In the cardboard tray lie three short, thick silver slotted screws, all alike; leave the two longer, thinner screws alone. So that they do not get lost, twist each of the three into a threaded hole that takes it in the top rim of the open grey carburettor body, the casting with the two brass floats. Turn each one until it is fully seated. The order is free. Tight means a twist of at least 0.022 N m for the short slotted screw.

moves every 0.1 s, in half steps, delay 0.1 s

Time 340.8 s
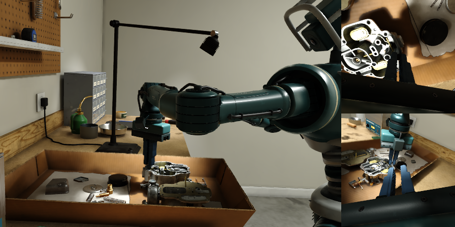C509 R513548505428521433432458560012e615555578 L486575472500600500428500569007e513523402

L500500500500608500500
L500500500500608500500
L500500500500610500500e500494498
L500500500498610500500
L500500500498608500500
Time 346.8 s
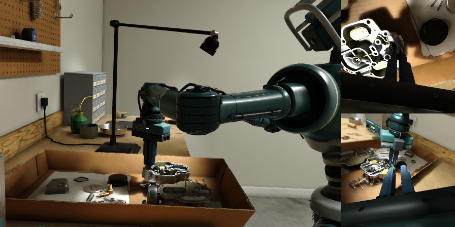C509 R513548505428521433432458560012e615555578 L486576472500600500428500569007e513523402

L500500500500608500500
L500500500500610500500
L500500500500610498500e500494498
L500500500500608498500
L500500500500608500500
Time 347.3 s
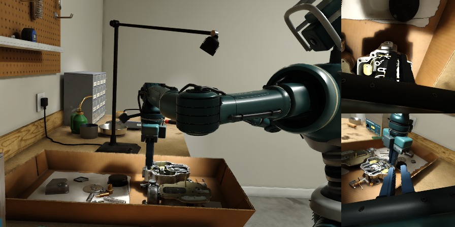C509 R513548505428521433432458560012e615555578 L486576472500600500523500597007e513522402

L500500500500608500500
L500500500500602500500
L500500500500564500500
hold
hold
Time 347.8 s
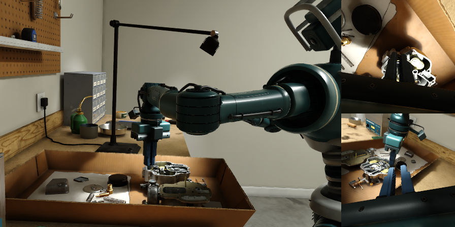C509 R513548505428521433432458560012e615555578 L486576472500600500586500551007e513523402

hold
L500500500500454500506
L500500500500408500500
L500500500500392500500
L500500500500392502500e498492502
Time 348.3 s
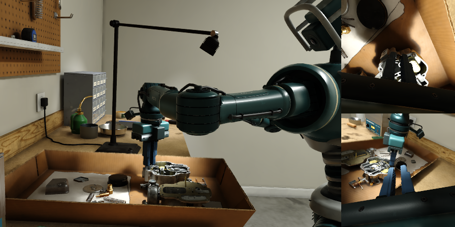C509 R513548505428521433432458560012e615555578 L486576472500600500555500584013e513523402

L500500500500392502500
L500498500500390500500
L500500500500390500500
L500500500500390500500
L500500500500392500500
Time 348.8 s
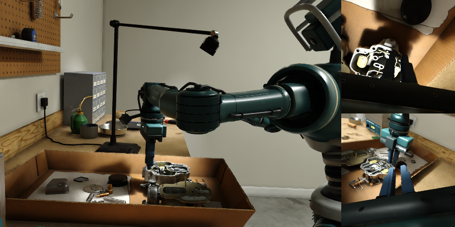C509 R513548505428521433432458560012e615555578 L486576472500600500455500590013e513522402

L500500500500392500500
L500500500500392500500
L500500500500392502500
L500500500500390502500
L500500500502390500500e500494498
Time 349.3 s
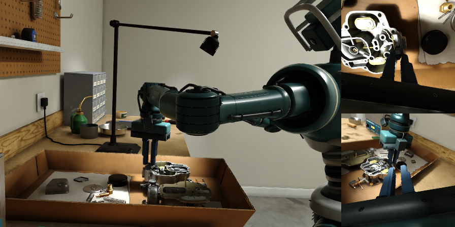C509 R513548505428521433432458560012e615555578 L486575472500600499400500507013e513523402

L500500500502392500500
L500500500500392500500
L500500500500392500500
L500500500500390500500
L500500500500390500500
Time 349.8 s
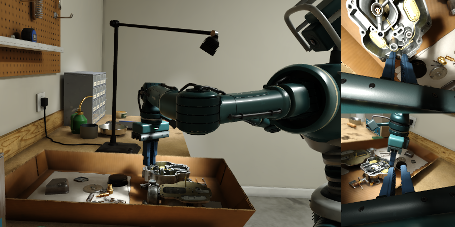C509 R513548505428521433432458560012e615555578 L486575472500600500443500418013e513523402

L500500500500390500500
L500500500500392500500
L500500500500392502500
L500500500500392502500e500494498
L500500500502390500500
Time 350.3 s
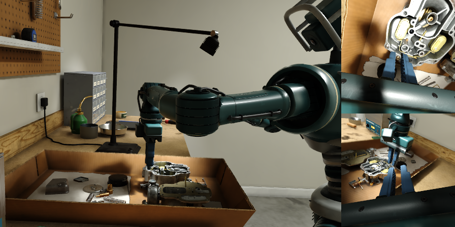C509 R513548505428521433432458560012e615555578 L486575472500600499542500409013e513523402

L498500500502390500500
L500502500500392500497
L500500500500392500497
L500500500500406502497
L500500500500482500497
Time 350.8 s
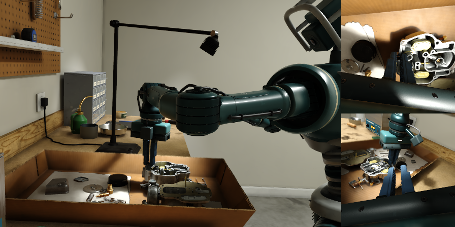C509 R513548505428521433432458560012e615555578 L486576472500600500599500489008e513523402

L500500502500566500500
L500500500500602500500
L500500500500608500500e500492498
L500500500500610500500
L500500500500610500500
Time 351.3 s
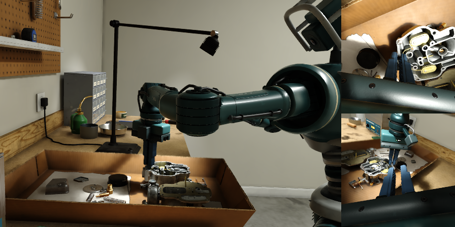C509 R513548505428521433432458560012e615555578 L486576472500600500572500430007e513522402

L500500500498610500500
L500500500498608500500
L502500500498608498500
L502500500500610498500
L500500500500610498500
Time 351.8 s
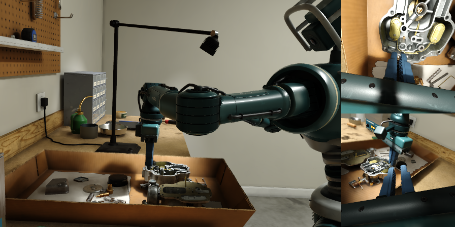C509 R513548505428521433432458560012e615555578 L486576472500600500476500403007e513523402

L500500500500610500500
L500500500500608500500
L500500500500608500500e500494498
L500500500498608500500
L500500498498608500500
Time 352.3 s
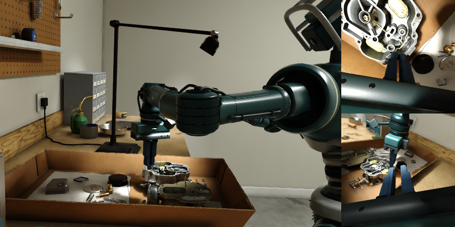C509 R513548505428521433432458560012e615555578 L486576473500600500404500472007e513523402

L500500498500610500500
L500500498500610500500
L500500500498608500500
L500500500498608500500
L500500500500610500500
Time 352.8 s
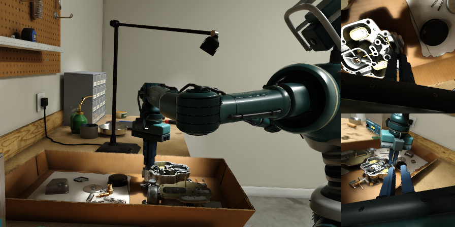C509 R513548505428521433432458560012e615555578 L486576472500600500427500568007e513523402

L500500500500610500500e500494498
L500500500500608500500
L500500500500608500500
L500500500498610500500
L500500500498610500500
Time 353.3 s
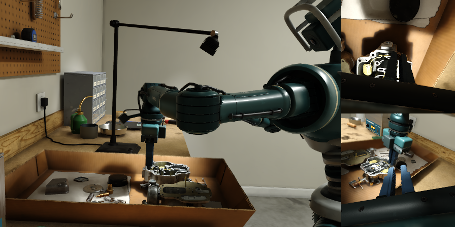C509 R513548505428521433432458560012e615555578 L486576472500600500522500597007e513522402

L500500502500608500500
L500500500500602500500
L500500500500564500500
hold
hold
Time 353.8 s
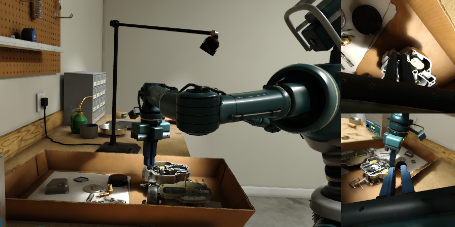C509 R513548505428521433432458560012e615555578 L486576472500600500586500552007e513523402

L500500500498500500500
hold
L500500500500500500500
hold
L500500500500492500506
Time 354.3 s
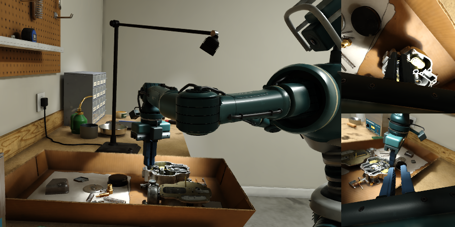C509 R513548505428521433432458560012e615555578 L486576472500600500586500551007e513523402

L500500500500454500500
L500500500500412500500e500496498
L500500500500394500500
L500498500500392500500
L500500500500392500500
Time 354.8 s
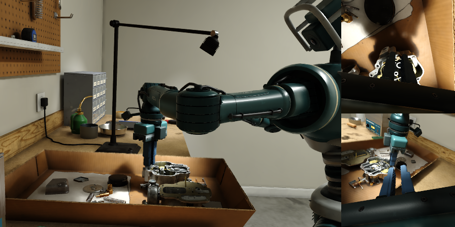C509 R513548505428521433432458560012e615555578 L486576472500600500536500593013e513523402

L500500500500392502500
L500500500500392502500
L500500500500390500500e500496498
L500500500500390500500
L500500500500392500500
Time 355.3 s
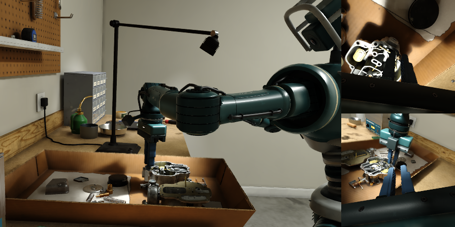C509 R513548505428521433432458560012e615555578 L486576472500600500438500578013e513522402

L500500500500392500500
L500500500500392500500
L500500500500390500500
L500500500500390502500
L500500500500390502500e500494498
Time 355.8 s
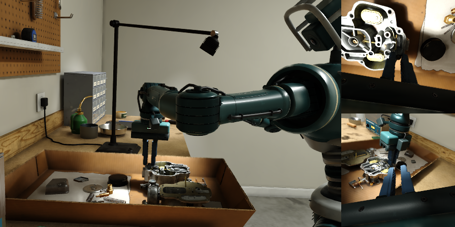C509 R513548505428521433432458560012e615555578 L486576472500600500401500486013e513523402

L500500502502392500500
L500500500502392500500
L500500498500390500500
L500500500500390500500
L500500502500392500500
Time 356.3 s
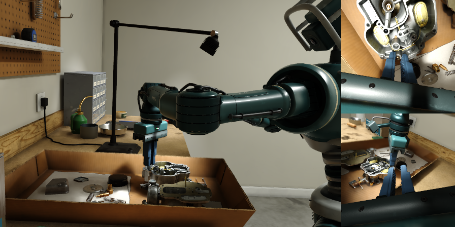C509 R513548505428521433432458560012e615555578 L486575472500600500462500407013e513523402

L500500500500392500500
L500500500500392502500
L500500500500390502500
L500500500502390500500e500494498
L500500500502392500500
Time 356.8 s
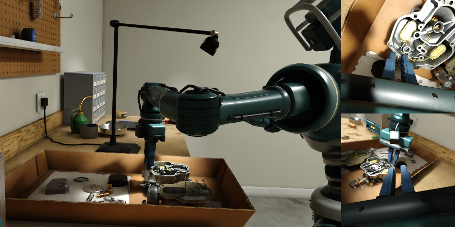C509 R513548505428521433432458560012e615555578 L486576472500600500561500420013e513523402

L500498500500392500497
L500500500500390500497
L500500500500406500500
L500500500500484500497
L500500500500566500500
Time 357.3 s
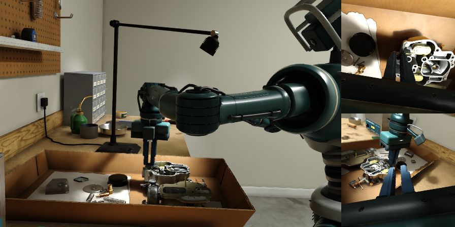C509 R513548505428521433432458560012e615555578 L486575472500600500600500498008e513523402

L500502500500602500500
L500500500500608500500
L500500500500610500500e500492498
L500502500500610500500
L500502500500610500500
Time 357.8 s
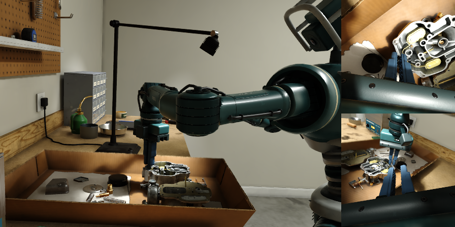C509 R513548505428521433432458560012e615555578 L486575472500600500555500417007e513522402

L500502500498608498500
L500502500498608498500
L500500500500610500500
L500500500500610500500
L500500500500608500500
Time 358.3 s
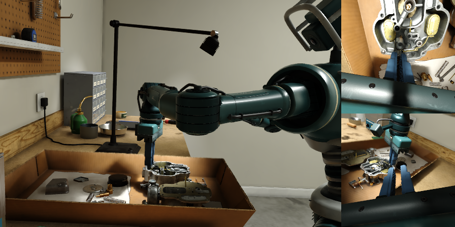C509 R513548505428521433432458560012e615555578 L486575472500600500456500410007e513523402

L500500500500608500500
L500500500500608500500
L500500500498608500500e498494502
L500500500498610500500
L500500500500610500500
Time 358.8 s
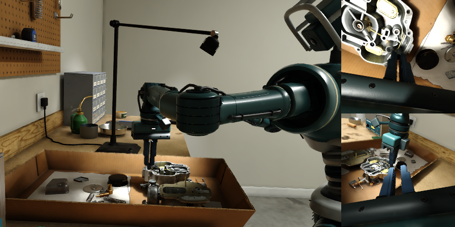C509 R513548505428521433432458560012e615555578 L486576472500600500400500492007e513522402

L500500500500608500500
L500500500498608500500
L500500500498610500500
L500500500500610498500
L500500500500608498500
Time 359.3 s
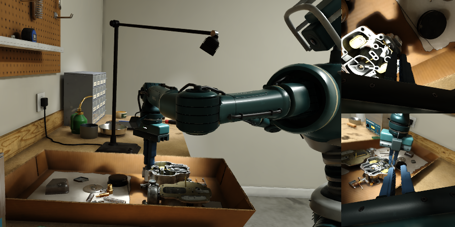C509 R513548505428521433432458560012e615555578 L486576472500600500444500583007e513523402

L500500500500608500500
L500500500500610500500e500494498
L500500500500608500500
L500500500500608500500
L500500500500610500500
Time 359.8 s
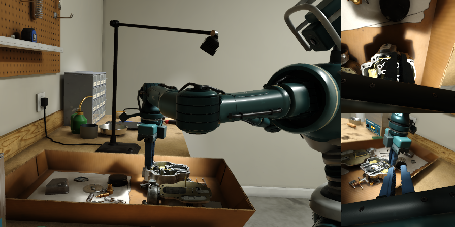C509 R513548505428521433432458560012e615555578 L486576472500600500542500591007e513522402

L500500500500602500500
L500500500500562500500
L500500500500522500500
hold
hold
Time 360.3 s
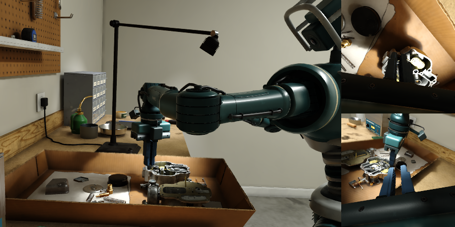C509 R513548505428521433432458560012e615555578 L486576472500600500586500551007e513523402

L500500500500452500506
L500500500500406500500
L500500500500392500500
L500500500500392500500e498494502
L500500500500390500500
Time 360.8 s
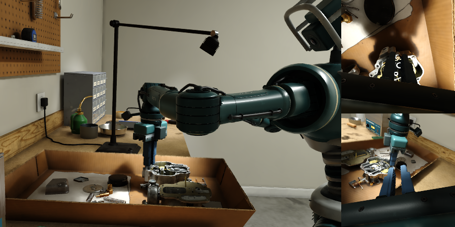C509 R513548505428521433432458560012e615555578 L486576472500600500537500593013e513522402

L500498500500390502500
L500500500500392500500
L500500500500392500500
L500500500500392500500
L500500500500392500500
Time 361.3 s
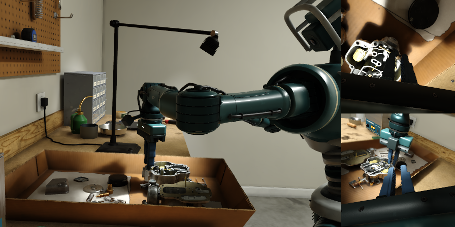C509 R513548505428521433432458560012e615555578 L486575472500600500438500579013e513523402

L500500500500390500500
L500500500500390502500
L500500500500392502500e500494498
L500500500500392500500
L500500500502390500500
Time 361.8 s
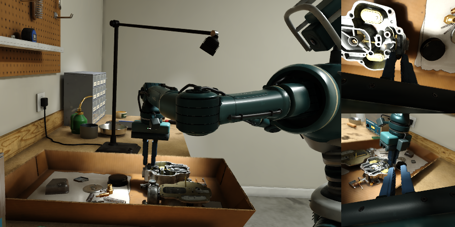C509 R513548505428521433432458560012e615555578 L486575472500600500401500487013e513522402

L500500500502390500500
L500500500500392500500
L500500500500392500500
L500500500500392500500
L500500500500390500500
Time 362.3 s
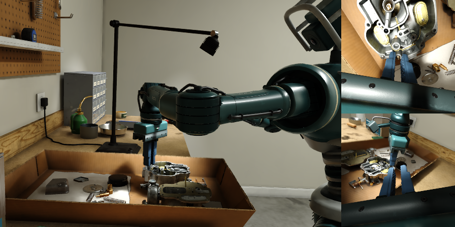C509 R513548505428521433432458560012e615555578 L486575472500600500462500408013e513523402

L500500500500390500500e500496498
L500500500500390502500
L500500500500392502500
L500500500500392500500
L500500500502392500500
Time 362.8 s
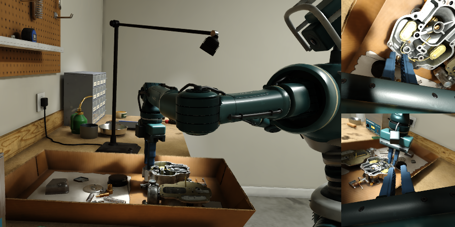C509 R513548505428521433432458560012e615555578 L486576472500600499560500420013e513523402

L500500500502392500497
L500500500500390500497
L500500500500406500497e500494498
L500500500500484500497
L500500500500566500500
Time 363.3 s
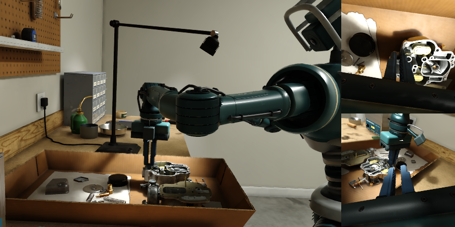C509 R513548505428521433432458560012e615555578 L486576472500600500600500497007e513523402

L500500500500602500500
L500500500500608500500
L500500500500610500500
L500500500500610500500
L500500500498610500500
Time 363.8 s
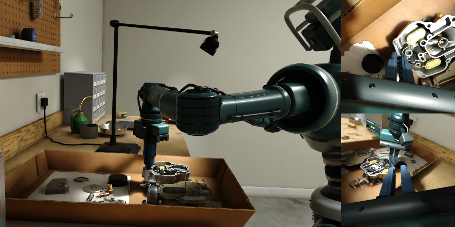C509 R513548505428521433432458560012e615555578 L486576472500600500555500417007e513523402

L500500500498608500500
L500500500500608500500
L500500500500610498500e500490496
L500500500500610498500
L500500500500610500500
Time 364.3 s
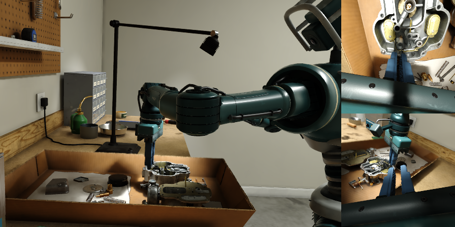C509 R513548505428521433432458560012e615555578 L486576472500600500456500410007e513522402

L500500500498608500500
L500500500498608500500
L500500500500610500500
L500500500500610500500
L500500500500610500500
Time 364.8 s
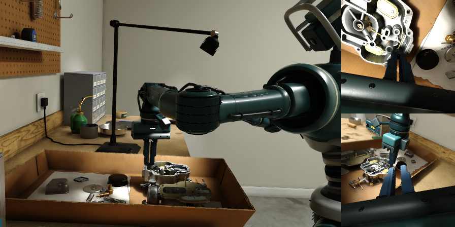C509 R513548505428521433432458560012e615555578 L486576472500600500400500492007e513523402

L500500500500610500500
L500500500500608500500
L500500500498608500500
L500502500498610500500
L500502500500610500500e500494498
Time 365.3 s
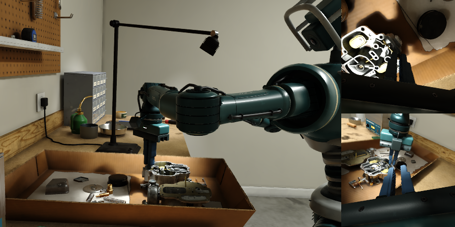C509 R513548505428521433432458560012e615555578 L486576472500600500443500582007e513523402

L500502500500610498500
L500500498500610498500
L500500500500608500500
L500500500500608500500
L500500500500610500500
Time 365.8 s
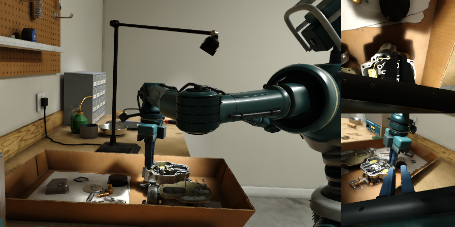C509 R513548505428521433432458560012e615555578 L486576472500600500542500591007e513523402

L500500500500602500500
L500500500500564500500
hold
hold
hold
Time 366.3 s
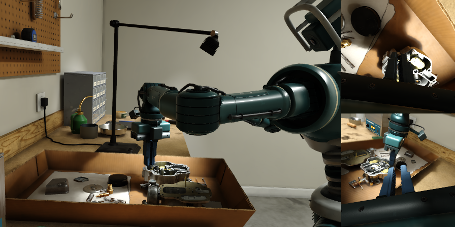C509 R513548505428521433432458560012e615555578 L486576472500600500586500552007e513523402

L500500500500454500506
L500500500500408500500e500494498
L500500500500394500500
L500500500500392502500
L500502500500390500500
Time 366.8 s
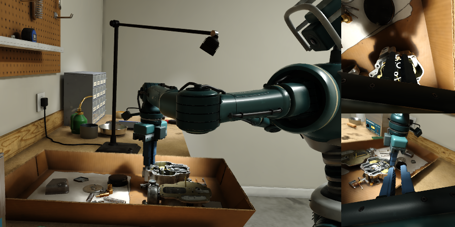C509 R513548505428521433432458560012e615555578 L486576472500600500537500593013e513522402

L500500500500392500500
L500500500500392500500
L500500500500390500500
L500500500500390500500
L500500500500392500497
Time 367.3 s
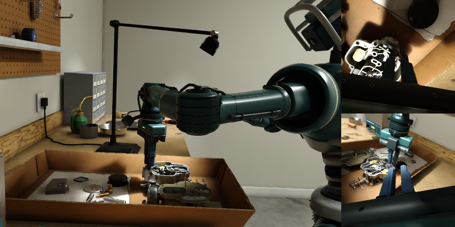C509 R513548505428521433432458560012e615555578 L486576472500600500438500578013e513523402

L500500500500392500497e500496498
L500500500500406500497
L500500500500482500500
L500500500500566500500
L500500500500604500500
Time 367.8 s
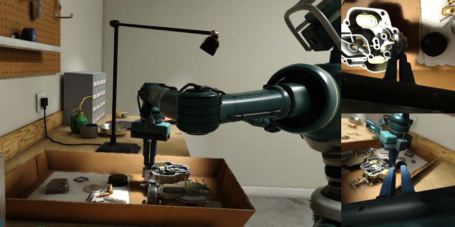C509 R513548505428521433432458560012e615555578 L486576472500600500406500534007e513523402

L500500500500608500500
L500500500500608500500
L500500500498610500500e498494502
L500500500498610500500
L500500500500608500500
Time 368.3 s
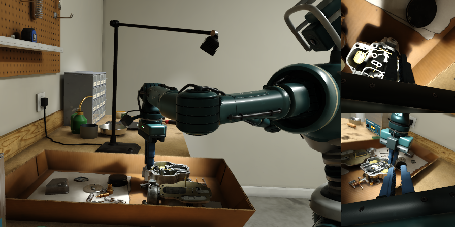C509 R513548505428521433432458560012e615555578 L486576473500600499482500598007e513522403

L500500498500608500500
L500500498500610500500
L500500500500610500500
L500500500500602500500
L500500500498562500500
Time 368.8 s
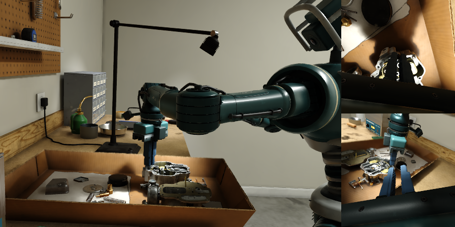C509 R513548505428521433432458560012e615555578 L486576472500600500575500566007e513523402

L500500500498522500500
hold
hold
L500500500500498500506
hold
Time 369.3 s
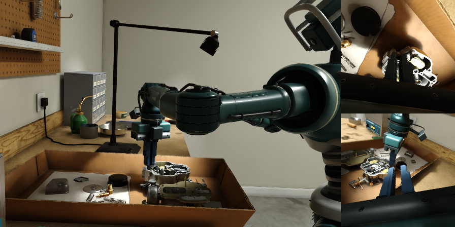C509 R513548505428521433432458560012e615555578 L486576472500600500586500551007e513523402

hold
hold
hold
hold
hold
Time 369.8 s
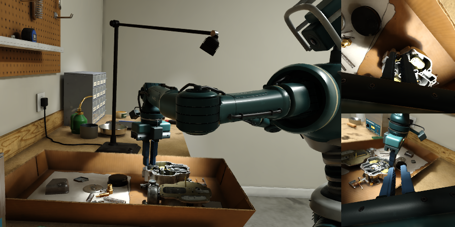C509 R513548505428521433432458560012e615555578 L486576472500600500585501552013e513523402

hold
L500482500
L500462500500500500532
L500448500
L500446500
L500454502
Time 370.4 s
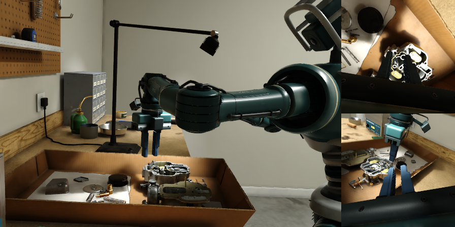C509 R513548505428521433432458560012e615555578 L486565472499600500586501552033e512521403

L500466500
L500480500
hold
hold
hold
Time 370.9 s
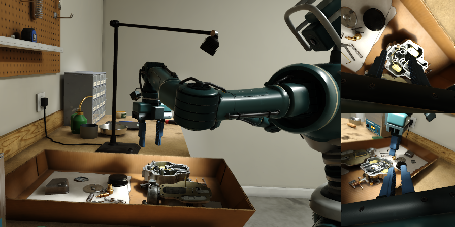C509 R513548505428521433432458560012e615555578 L486561472500600500586501552045e512520403

hold
hold
hold
hold
hold
